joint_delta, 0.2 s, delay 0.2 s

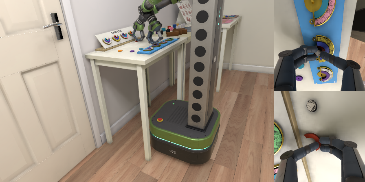R joints -21 -7 74 -36 -25 -133, 458 -112 805, 14 0 -99, -99 -2 -14, 1, tips 0 -10 130, 12 9 132, -12 8 131. L joints -42 -14 86 20 -108 31, 205 59 824, -1 1 -100, -98 20 1, 6, tips 0 10 127, 12 -13 131, -12 -13 131. Torso joints 817. Base. Camera -400 1168 1087, 53 -73 -44, -83 -55 -9

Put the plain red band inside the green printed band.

R500501498499501501499t500512492i500490494m500491495 L499500498500502500514t500510501i500492500m500493500 B500500500
